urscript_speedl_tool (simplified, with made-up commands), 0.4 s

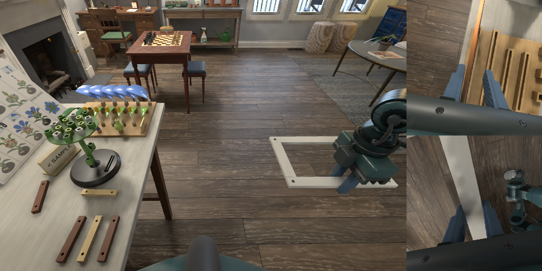R 330 390 262, 0 100 -1, 0 -1 -100, 26. L -816 404 114, -4 87 49, 100 5 1, 29. Base. Head 0 42. Camera 534, 0 67 74, 100 0 0

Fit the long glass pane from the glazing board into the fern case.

right: speedl(in_tool([0.000, 0.000, 0.000, 0.00, 0.00, 0.00]), a=5)
right: rq_move(214)
left: speedl(in_tool([0.000, -0.001, -0.001, 0.00, 0.00, 0.00]), a=5)
left: rq_move(224)
set_base([0.000, 0.000, 0.000])
set_head([0.00, 0.00])
